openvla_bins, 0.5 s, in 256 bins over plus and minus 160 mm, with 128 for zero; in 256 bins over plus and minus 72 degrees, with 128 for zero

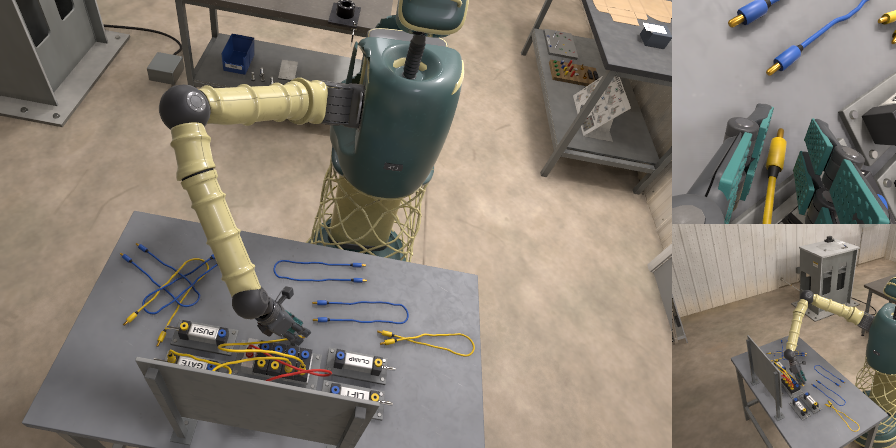R -108 298 1344, 43 48 76, 58 50 -64, 31. Base. Camera 1299, 11 -60 -79

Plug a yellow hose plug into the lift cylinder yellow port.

129 129 129 128 128 128 70 128 128 128
